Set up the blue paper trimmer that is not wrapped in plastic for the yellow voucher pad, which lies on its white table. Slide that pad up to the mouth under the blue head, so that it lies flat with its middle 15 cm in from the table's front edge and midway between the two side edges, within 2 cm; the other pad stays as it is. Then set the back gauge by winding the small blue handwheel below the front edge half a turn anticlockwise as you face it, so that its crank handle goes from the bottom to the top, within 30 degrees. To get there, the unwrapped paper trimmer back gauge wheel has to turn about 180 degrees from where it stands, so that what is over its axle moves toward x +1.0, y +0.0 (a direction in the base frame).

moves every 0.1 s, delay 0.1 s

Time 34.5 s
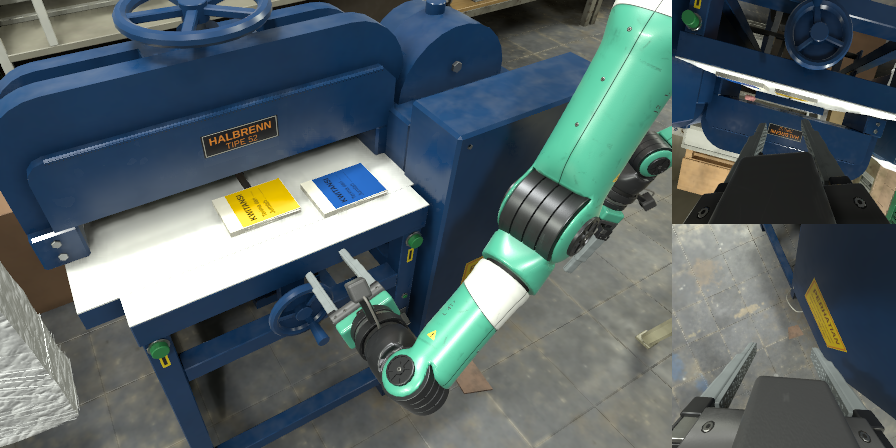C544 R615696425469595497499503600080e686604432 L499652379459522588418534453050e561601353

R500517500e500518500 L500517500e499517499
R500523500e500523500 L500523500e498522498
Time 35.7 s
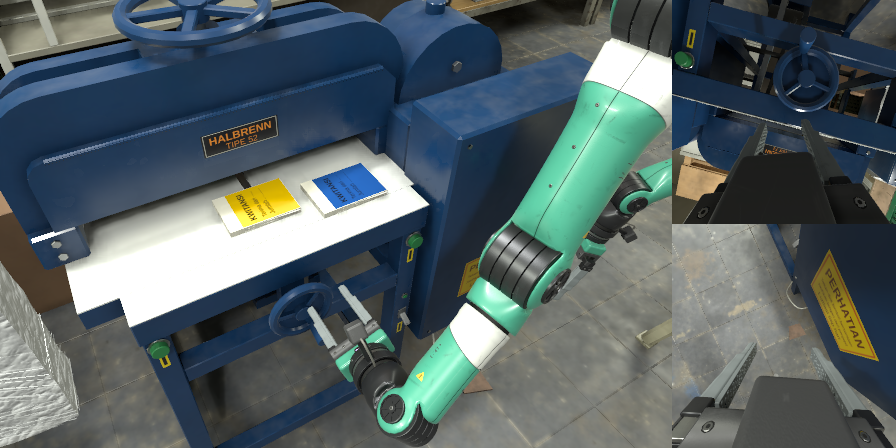C544 R615719425469595497499503600080e685627432 L499676379459522588418534453050e559623351

R500527500e500527500 L500527500e499527499
R500527500e500527500 L500527500e499527500
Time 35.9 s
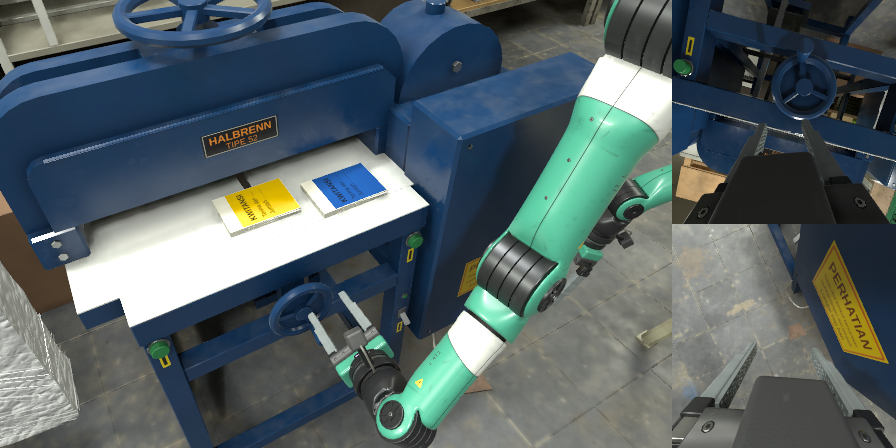C544 R615722425469595497499503600080e685629432 L499679379459522588418534453050e559625351

R500526500e501527500 L500526500e501528501
R500527500e501527500 L500527500e500528500
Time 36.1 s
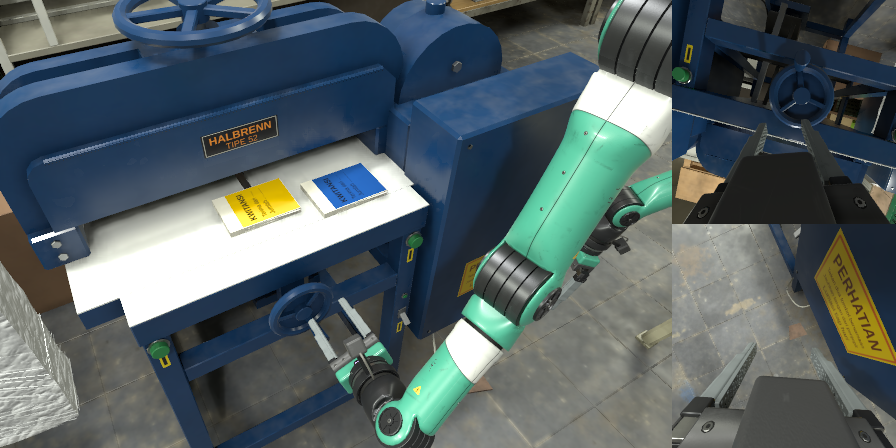C544 R615727425469595497499503600080e685636432 L499684379459522588418534453050e559631351

R500527500e500528500 L500527500e499528500
R500527500e500528500 L500528500e499527499
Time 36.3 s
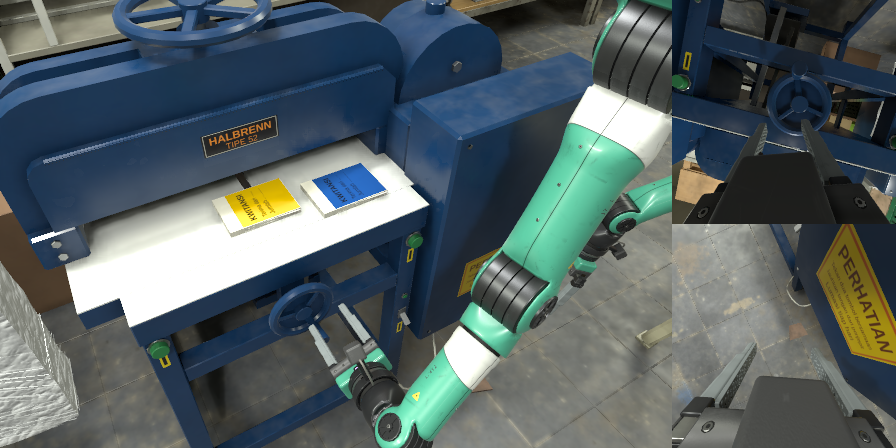C544 R615732425469595497499503600080e685640432 L499688379459522588418534453050e559635351

R500527500e500527500 L500527500e500527500
R500526500e501527500 L500526500e500527500
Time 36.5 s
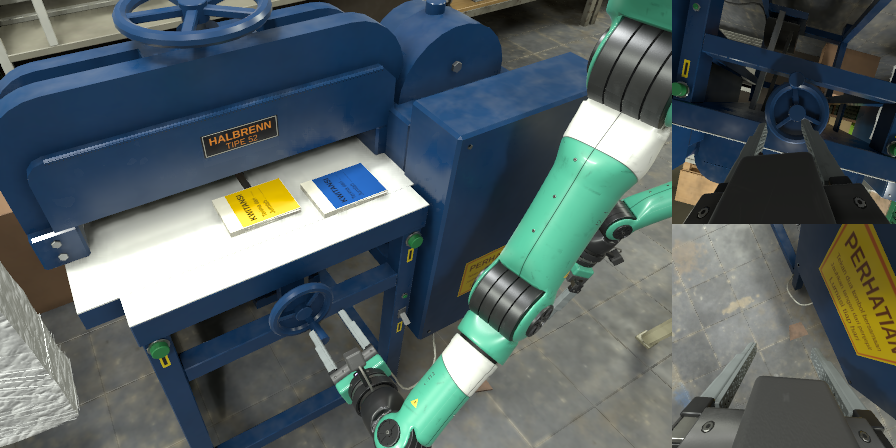C544 R615735425469595497499503600080e685642432 L499692379459522588418534453050e559637351

R500526500e501527500 L500525500e501528501
R500526500e501527500 L500526500e500527500
